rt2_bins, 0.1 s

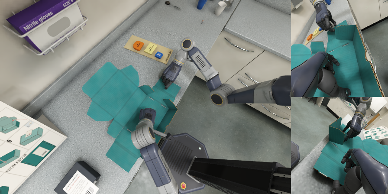R 470 -214 24, 0 16 -99, -1 99 16, 32, tips 16 14 108, 16 78 108, 6 43 74, -10 40 66, -21 39 59. L 448 30 17, 1 0 -100, -34 94 0, 49, tips 16 -1 125, 15 -88 125, 6 -44 73, -10 -41 64, -21 -39 58. Base. Camera 410 200 694, 18 -37 -91, -83 -55 6

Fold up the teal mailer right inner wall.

0 128 132 137 133 128 128 186 128 128 128 128 128 128 128 128 128 128 128 128 128 128 128 128 128 128 128 128 128 120 128 128 128 128 128 128 128 128 128 128 128 128 128 128 128 128 128 128
